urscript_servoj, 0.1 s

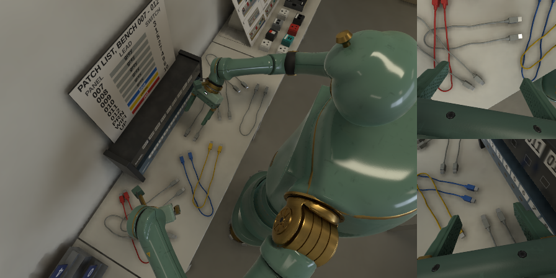R joints 41 29 -45 101 88 -77 -10, 486 -40 147, 20 68 -71, 97 -25 4, 80. L joints 21 63 -15 120 107 -111 26, 403 345 179, 17 -16 -97, -70 -71 0, 110. Torso joints 374. Base. Camera 202 357 998, 21 -35 -91, -88 -47 -2
servoj([0.7178, 0.5024, -0.7902, 1.7658, 1.5299, -1.3432, -0.1728]) # right
rq_move(70) # right
servoj([0.3681, 1.0994, -0.2615, 2.0959, 1.8626, -1.9431, 0.4582]) # left
rq_move(0) # left
set_torso([0.374])
set_base([0.000, 0.000, 0.0000])

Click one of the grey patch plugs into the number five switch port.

servoj([0.6823, 0.4368, -0.7879, 1.5789, 1.4959, -1.2495, -0.3598]) # right
rq_move(163) # right
servoj([0.3669, 1.1004, -0.2603, 2.0969, 1.8630, -1.9423, 0.4581]) # left
